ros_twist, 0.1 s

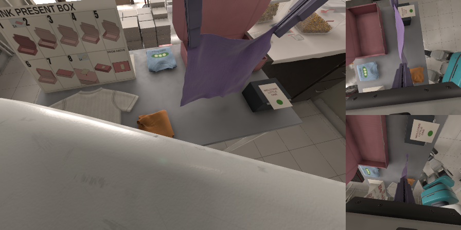R 522 -153 1092, -23 46 -86, -89 -45 0, 2. L 423 45 1094, 8 -17 -98, -89 -45 1, 2. Base. Head 15 62. Camera 132 17 1264, 45 12 -88, 26 -97 0

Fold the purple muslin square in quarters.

right_twist: {linear: {x: 0.061, y: 0.031, z: -0.013}, angular: {x: 0.04, y: 0.02, z: -0.01}}
right_gripper: {position: 0.000}
left_twist: {linear: {x: 0.050, y: 0.041, z: -0.013}, angular: {x: 0.24, y: 0.12, z: -0.01}}
left_gripper: {position: 0.000}
cmd_vel: {linear: {x: 0.000, y: 0.000}, angular: {z: 0.00}}
head: {pan: 0.00, tilt: 0.00}
